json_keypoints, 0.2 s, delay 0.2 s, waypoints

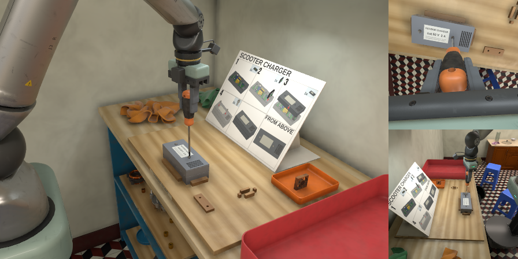R 502 122 1033, 0 0 -100, 27 -96 0, 32. Camera 119 -633 1391, 42 79 -45, 88 -47 1
{"arm": {"points": [501.4, 122.4, 1152.9, 494.8, 147.0, 1032.9, 508.5, 97.3, 1033.0]}}

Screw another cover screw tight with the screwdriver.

{"arm": {"points": [501.7, 121.8, 1151.4, 495.4, 141.7, 1031.5, 507.9, 101.8, 1031.4]}}
